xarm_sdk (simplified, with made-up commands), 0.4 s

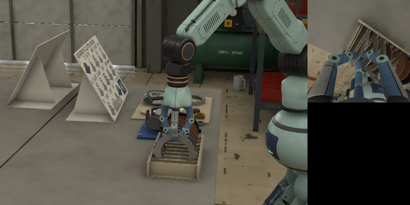R 433 338 119, 1 0 -100, -17 -98 0, 14, tips 0 -15 146, 13 7 147, -13 8 147. Base. Camera 548 1740 644, -3 -96 -29, -100 3 1
arm.set_servo_cartesian([433.4, 338.2, 118.9, -179.8, -0.4, -10.0])
arm.set_gripper_position(83)
arm.move_thumb(0.0, -14.8, 146.4)
arm.move_index(12.8, 7.4, 147.0)
arm.move_middle(-13.2, 7.5, 146.5)
base.move(0.0, 0.0, 0.0)

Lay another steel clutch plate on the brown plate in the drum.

arm.set_servo_cartesian([433.5, 338.3, 119.1, -179.8, -0.4, -9.9])
arm.set_gripper_position(0)
arm.move_thumb(0.0, 4.9, 140.0)
arm.move_index(11.8, 6.4, 147.0)
arm.move_middle(-10.9, 6.1, 146.8)
base.move(0.0, -0.1, 0.0)
